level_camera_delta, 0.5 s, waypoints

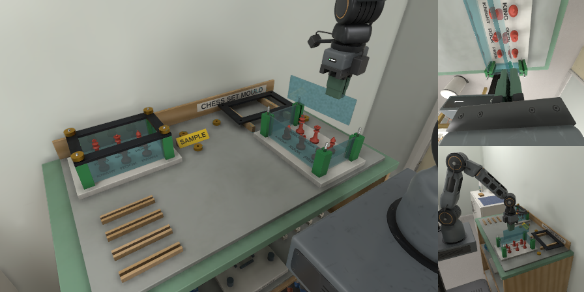R 279 292 627, -1 100 0, 79 1 61, 4. Base. Camera 495, -1 58 81, 100 1 0

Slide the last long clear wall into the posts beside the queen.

R534524516500513499496 B500500500
